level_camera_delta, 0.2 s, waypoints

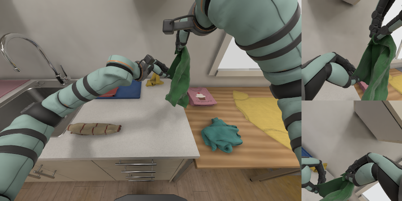R 95 98 356, 0 91 42, 0 -42 91, 0, tips 14 38 103, 18 47 105, 4 45 104. L 69 198 372, 85 52 9, 0 17 -98, 6, tips 13 -31 104, 18 -49 105, 3 -50 105. Base. Head 0 35. Camera 1365, 0 68 73, 100 0 0

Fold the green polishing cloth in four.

R500500500t502525486i498480490m499492496 L500500500500500500494t500497500i500503500m500504499 B500500500
